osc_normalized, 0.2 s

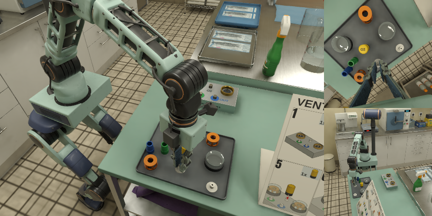R 577 -144 921, 0 -1 -100, 95 -30 1, 11. Base. Camera 691 -461 1452, -34 64 -69, 90 44 -3

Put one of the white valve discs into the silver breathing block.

[0.018, 0.190, 0.184, 0.000, -0.001, 0.013, 0.85, 0.000, 0.000, 0.000]
